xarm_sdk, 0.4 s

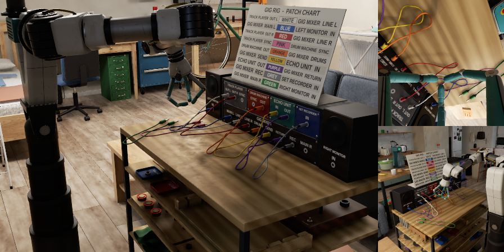R 544 -39 123, 31 7 -95, -46 88 -8, 15, tips 0 -14 168, 12 7 167, -12 7 168. Base. Camera -212 -1421 569, 45 84 -31, 88 -48 -2
arm.set_servo_cartesian([544.1, -38.7, 122.6, -174.9, 17.8, -150.9])
arm.set_gripper_position(74)
arm.move_thumb(0.0, -14.1, 167.9)
arm.move_index(11.9, 6.9, 167.4)
arm.move_middle(-12.0, 7.3, 167.5)
base.move(0.0, 0.0, 0.0)

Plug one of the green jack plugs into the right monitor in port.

arm.set_servo_cartesian([534.8, 81.2, 114.5, -172.7, 20.3, -143.0])
arm.set_gripper_position(75)
arm.move_thumb(0.0, -14.3, 167.9)
arm.move_index(12.1, 7.1, 167.5)
arm.move_middle(-12.2, 7.5, 167.6)
base.move(0.0, -0.2, 0.0)
